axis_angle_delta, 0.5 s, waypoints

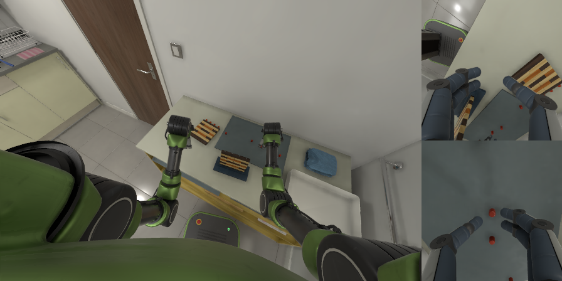R 646 -218 54, 0 0 -100, -93 38 0, 28, tips 0 -23 146, 12 22 146, -12 22 147. L 480 220 191, 0 0 -100, 97 26 0, 35, tips 0 27 145, 12 -25 146, -12 -25 147. Base. Camera 103 14 835, 53 11 -84, 21 -98 0

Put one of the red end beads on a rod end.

right position: 0.2 0.0 -1.5; rotation: -0.63 -0.75 0.20 0.2; gripper: 1.7; thumb: 0.0 0.6 -0.1; index: 0.0 -0.4 0.0; middle: 0.0 -0.6 -0.1
left position: 0.0 0.0 0.0; gripper: 3.5; thumb: 0.0 0.0 0.0; index: 0.0 0.0 0.0; middle: 0.0 0.0 0.0
base: 0.0 0.0 0.0
